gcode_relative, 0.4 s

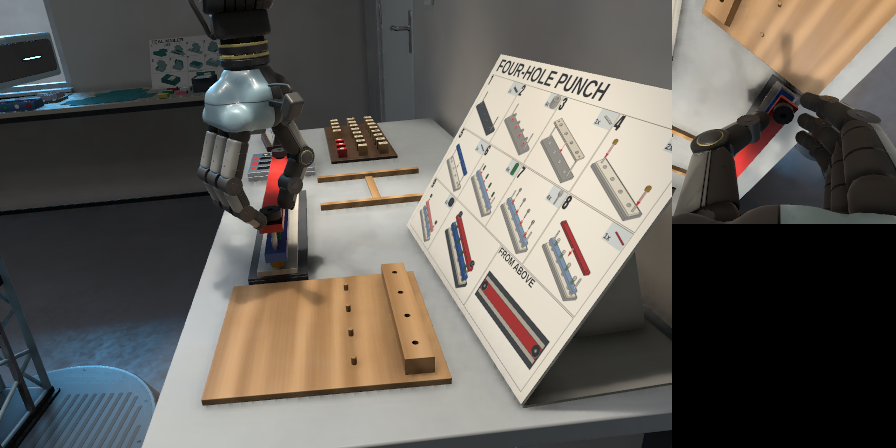R 630 -161 118, 0 0 -100, -78 -63 0, 37, tips 0 -32 175, 30 29 178, 0 29 178, -30 29 178. Base. Camera 768 -801 360, -7 91 -40, 100 4 -8

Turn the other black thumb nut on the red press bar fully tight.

G91 G1 X3.5 Y-3.8 Z1.3 A-0.1 B-0.3 C13.2 S34.8
M100 (thumb) 0.0 1.3 -0.1
M100 (middle) 0.0 -0.5 0.0
M100 (ring) 0.0 -1.0 0.0
